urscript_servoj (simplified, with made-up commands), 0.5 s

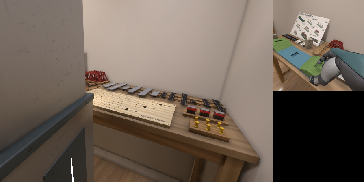R joints 70 26 144 -37 41, 240 -402 97, 46 -12 -88, -20 -98 2, 32, tips 15 14 125, 15 79 125, 6 44 75. Torso joints 643. Base. Camera -283 200 226, 2 -96 -27, -100 -4 8
servoj([1.2249, 0.4600, 2.5111, -0.6420, 0.7141])
rq_move(169)
set_thumb([0.015, 0.014, 0.125])
set_index([0.015, 0.079, 0.125])
set_middle([0.006, 0.044, 0.075])
set_torso([0.643])
set_base([0.000, 0.000, 0.0000])

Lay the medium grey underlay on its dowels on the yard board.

servoj([1.2268, 0.4592, 2.5116, -0.6415, 0.7127])
set_base([0.053, -0.003, -0.1340])
